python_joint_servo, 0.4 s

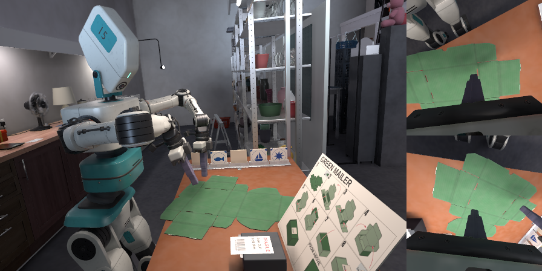R joints 101 35 -101 130 74 -74 100, 389 -65 145, 31 15 -94, -1 99 16, 0. L joints 102 43 -114 114 94 -69 53, 403 164 83, -1 -7 -100, 26 96 -7, 0. Torso joints 364. Base. Camera 550 -1011 552, -11 97 -23, 99 10 -8
right.servo_j([1.757, 0.607, -1.758, 2.275, 1.294, -1.292, 1.737])
right.gripper.move(0.000)
left.servo_j([1.781, 0.759, -1.983, 1.998, 1.639, -1.210, 0.928])
left.gripper.move(0.000)
torso.move(0.364)
base.move(0.000, 0.000, 0.000)

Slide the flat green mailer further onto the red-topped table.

right.servo_j([1.642, 0.463, -1.795, 2.117, 1.419, -1.298, 1.879])
left.servo_j([1.762, 0.755, -1.992, 1.994, 1.618, -1.194, 0.931])
torso.move(0.366)
